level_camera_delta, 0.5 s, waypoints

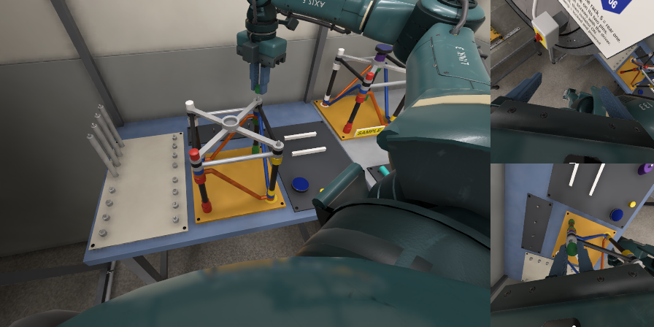R 36 306 540, 0 100 -1, 73 -1 -69, 19. L -292 30 -236, -35 84 41, 68 -8 73, 110. Base. Head -42 48. Camera 554, 0 74 67, 100 0 0

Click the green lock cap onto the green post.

R499506501500500501481 L501500500 B500500500 E501500
